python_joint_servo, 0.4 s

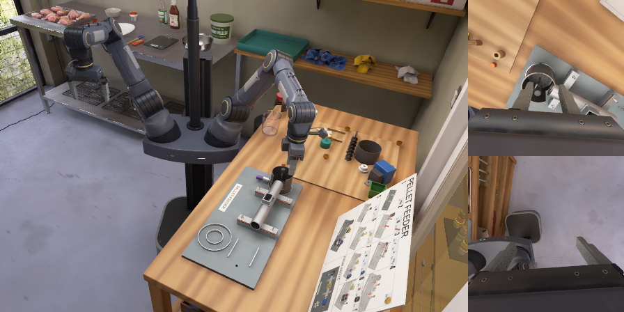R joints -34 -13 -26 89 -26 105 3, 298 -341 249, 0 0 -100, 0 -100 0, 110. L joints 23 21 11 69 -23 86 80, 478 421 132, 0 0 -100, 100 4 0, 46. Torso joints 587. Base. Camera 1419 237 910, -78 -2 -62, -6 100 5
right.servo_j([-0.595, -0.233, -0.449, 1.555, -0.462, 1.829, 0.047])
right.gripper.move(0.110)
left.servo_j([0.410, 0.369, 0.197, 1.203, -0.410, 1.497, 1.392])
left.gripper.move(0.046)
torso.move(0.587)
base.move(0.000, 0.000, 0.000)

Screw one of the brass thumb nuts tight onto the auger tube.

right.servo_j([-0.595, -0.232, -0.449, 1.555, -0.462, 1.828, 0.047])
left.servo_j([0.558, 0.180, 0.087, 1.408, -0.332, 1.403, 1.473])
left.gripper.move(0.041)
